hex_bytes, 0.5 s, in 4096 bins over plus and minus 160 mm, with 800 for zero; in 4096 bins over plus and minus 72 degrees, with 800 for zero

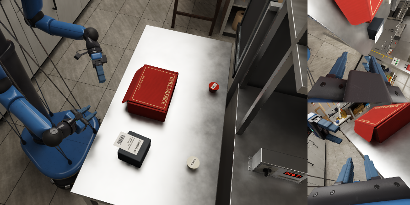R -234 957 635, 48 36 80, 76 29 -58, 30. L -200 926 803, 28 57 -77, 19 -82 -54, 59. Base. Camera 1067, 5 81 59, 100 -6 0

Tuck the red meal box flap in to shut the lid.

800800800800800800ADA8008008008008008005DFB217AA933
